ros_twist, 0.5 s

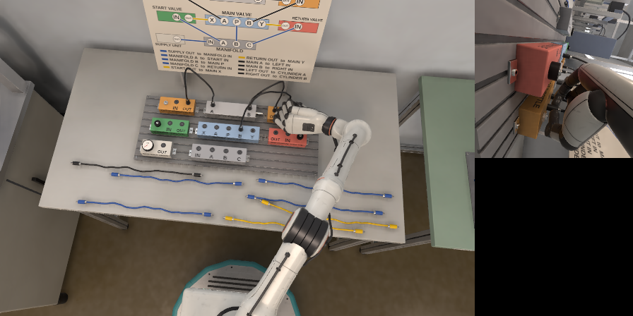R 854 -111 60, 81 36 -46, -37 93 6, 0, tips 23 54 152, 27 82 156, 9 63 89, -15 60 80, -31 60 72. Base. Camera 233 10 1230, 32 3 -95, 9 -100 0

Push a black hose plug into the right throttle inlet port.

twist: {linear: {x: 0.001, y: 0.006, z: 0.023}, angular: {x: 0.00, y: 0.00, z: 0.00}}
gripper: {position: 0.000}
thumb: {thumb_x: 0.000, thumb_y: 0.000, thumb_z: 0.000}
index: {index_x: 0.000, index_y: 0.000, index_z: 0.000}
middle: {middle_x: 0.000, middle_y: 0.000, middle_z: 0.000}
ring: {ring_x: 0.000, ring_y: 0.000, ring_z: 0.000}
little: {little_x: 0.000, little_y: 0.000, little_z: 0.000}
cmd_vel: {linear: {x: 0.000, y: 0.000}, angular: {z: 0.000}}
